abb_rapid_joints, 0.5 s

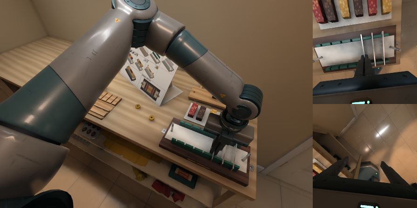R joints 97 85 -92 122 -87 94 -83, 432 -491 125, 0 0 -100, -87 -49 0, 128. L joints 107 -3 -112 108 -81 63 95, 435 -116 55, 0 0 -100, -19 -98 0, 3. Torso joints 697. Base. Camera 132 20 563, 67 20 -72, 29 -96 0
T_ROB_R: MoveAbsJ [97.0,85.0,-91.5,121.6,-86.6,94.2,-82.7], vmax, fine, tool0;
T_ROB_R: g_MoveTo 128.0;
T_ROB_L: MoveAbsJ [106.6,-2.9,-112.3,108.5,-80.7,63.3,95.3], vmax, fine, tool0;
T_ROB_L: g_MoveTo 2.7;
Set_torso [696.5];
Set_base [0.0,0.0,0.0];

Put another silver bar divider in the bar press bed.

T_ROB_L: MoveAbsJ [106.3,-3.1,-112.5,108.2,-80.9,63.3,95.3], vmax, fine, tool0;
T_ROB_L: g_MoveTo 19.8;
Set_base [0.1,0.0,0.0];
